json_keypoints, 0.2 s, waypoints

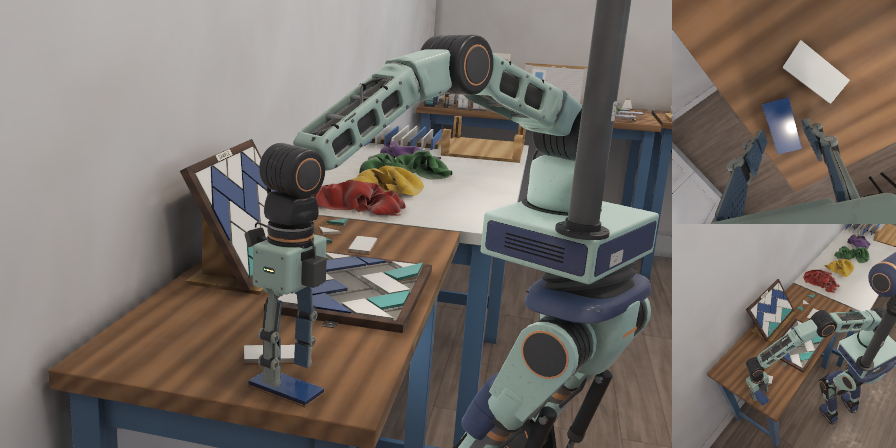R 91 662 46, -1 0 -100, 19 -98 0, 63. Base. Camera -638 1360 554, 65 -70 -29, -72 -69 4
{"arm": {"points": [91.8, 661.3, 165.6, 83.2, 702.5, 45.7, 99.0, 620.6, 45.5]}, "base": [0.0, 0.0, 0.000]}

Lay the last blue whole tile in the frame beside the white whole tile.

{"arm": {"points": [93.6, 664.5, 151.4, 85.0, 705.7, 31.5, 100.7, 623.8, 31.3]}, "base": [-0.1, 0.2, 0.000]}
